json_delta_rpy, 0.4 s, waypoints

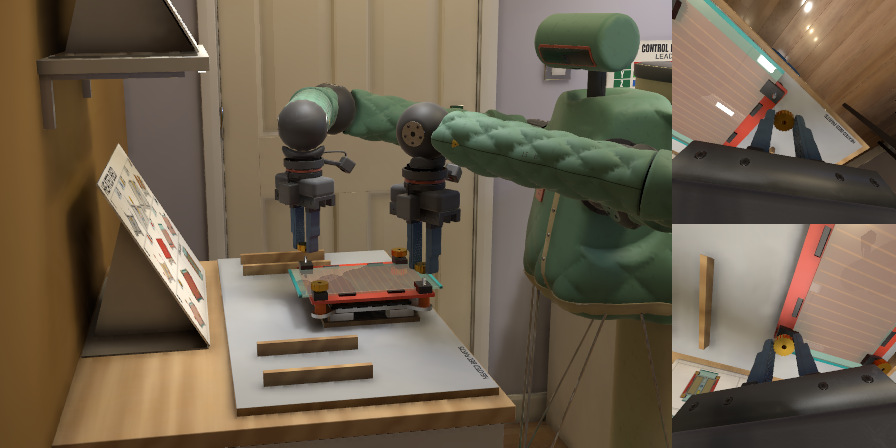R 717 302 107, 0 0 -100, -55 84 0, 27. L 551 495 117, 0 1 -100, -51 86 1, 26. Base. Camera 872 1803 501, -13 -96 -23, -99 14 -1

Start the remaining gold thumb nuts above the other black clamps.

{"right": {"position": {"x": 0.2, "y": 0.6, "z": -0.2}, "rotation": {"roll": -0.1, "pitch": 0.0, "yaw": 0.0}, "grip": 0.01}, "left": {"position": {"x": -7.8, "y": -25.6, "z": -6.1}, "rotation": {"roll": -0.7, "pitch": 0.4, "yaw": 4.5}, "grip": 0.01}}
